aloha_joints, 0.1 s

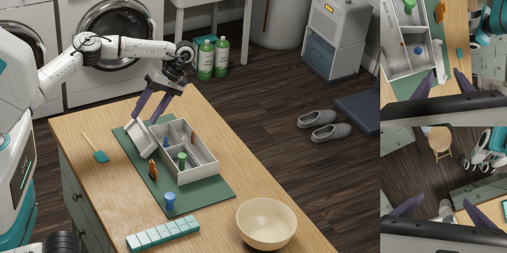R joints -2 122 20 91 123 -105 11, 360 -463 272, 0 0 -100, 0 100 0, 128. L joints 110 59 -120 56 -62 115 -65, 392 484 91, -47 -25 -85, -74 -41 53, 64. Torso joints 342. Base. Camera 571 -1143 1362, -1 78 -62, 100 5 5
[1.926, 1.031, -2.098, 0.982, -1.075, 2.008, -1.137, 0.50, -0.034, 2.122, 0.345, 1.580, 2.145, -1.825, 0.194, 1.00, 0.342, 0.000, 0.000, 0.000]

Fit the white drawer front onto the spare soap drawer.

[1.918, 1.061, -2.097, 1.037, -1.078, 1.980, -1.113, 0.50, -0.033, 2.122, 0.345, 1.580, 2.145, -1.825, 0.194, 1.00, 0.342, 0.000, 0.000, 0.000]
